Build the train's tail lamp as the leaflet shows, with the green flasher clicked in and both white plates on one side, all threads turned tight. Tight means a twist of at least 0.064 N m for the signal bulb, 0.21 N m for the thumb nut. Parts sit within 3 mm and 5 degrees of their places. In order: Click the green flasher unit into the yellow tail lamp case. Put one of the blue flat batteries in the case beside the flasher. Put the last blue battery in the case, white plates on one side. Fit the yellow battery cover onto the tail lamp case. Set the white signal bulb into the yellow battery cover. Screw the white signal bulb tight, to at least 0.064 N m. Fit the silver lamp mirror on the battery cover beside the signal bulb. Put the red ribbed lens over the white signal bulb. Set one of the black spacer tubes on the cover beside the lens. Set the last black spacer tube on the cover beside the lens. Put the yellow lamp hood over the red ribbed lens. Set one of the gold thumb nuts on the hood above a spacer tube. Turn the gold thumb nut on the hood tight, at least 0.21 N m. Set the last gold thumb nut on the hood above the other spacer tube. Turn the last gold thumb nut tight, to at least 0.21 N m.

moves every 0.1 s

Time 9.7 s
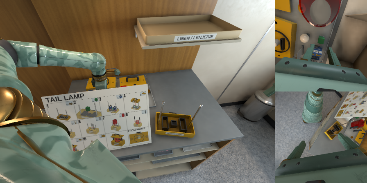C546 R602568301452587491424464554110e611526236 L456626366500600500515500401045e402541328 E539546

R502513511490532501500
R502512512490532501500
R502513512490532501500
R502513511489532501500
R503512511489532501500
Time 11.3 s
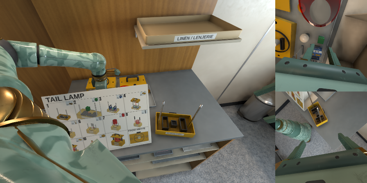C546 R606583314453587518536500593110e614540234 L456626366500600500516500401045e402541328 E539546

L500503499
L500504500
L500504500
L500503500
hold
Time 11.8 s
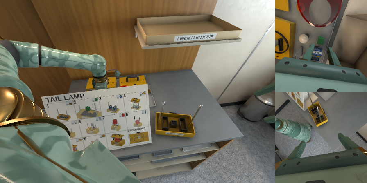C546 R606583314453587518536500593110e614540234 L456629366500600500516500401045e403541329 E539546

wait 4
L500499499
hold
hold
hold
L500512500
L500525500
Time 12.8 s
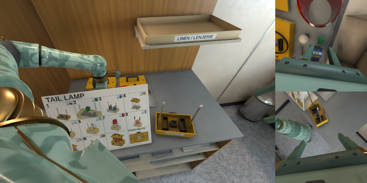C546 R606583314453587518536500593110e614540234 L457630366500600500516500401045e404542330 E539546

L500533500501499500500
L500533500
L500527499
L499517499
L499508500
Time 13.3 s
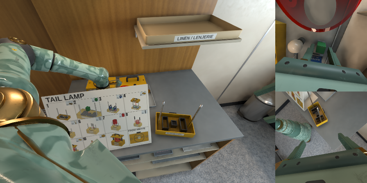C546 R606583314453587518536500593110e614540234 L457645366500600501517500401045e410545334 E539546

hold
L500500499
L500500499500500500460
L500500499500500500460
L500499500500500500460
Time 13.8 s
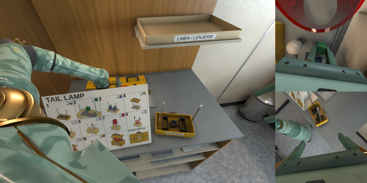C546 R606583314453587518536500593110e614540234 L457646366500600501516501401027e410545334 E539546

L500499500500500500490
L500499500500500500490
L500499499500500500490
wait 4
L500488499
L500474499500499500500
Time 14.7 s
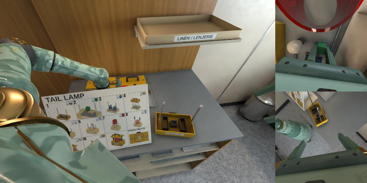C546 R606583314453587518536500593110e614540234 L457646366500600501516501401027e409545333 E539546

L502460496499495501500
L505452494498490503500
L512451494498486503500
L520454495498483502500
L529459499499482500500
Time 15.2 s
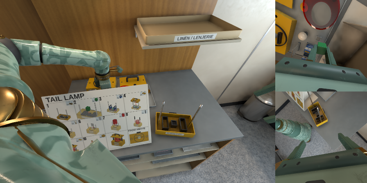C546 R606583314453587518536500593110e614540234 L461621364498600498535499406027e404541330 E539546

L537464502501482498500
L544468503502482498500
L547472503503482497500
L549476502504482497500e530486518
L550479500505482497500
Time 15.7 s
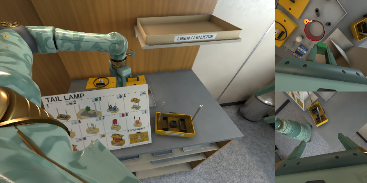C546 R606583314453587518536500593110e614540234 L484605365502600502564501423027e417535338 E539546

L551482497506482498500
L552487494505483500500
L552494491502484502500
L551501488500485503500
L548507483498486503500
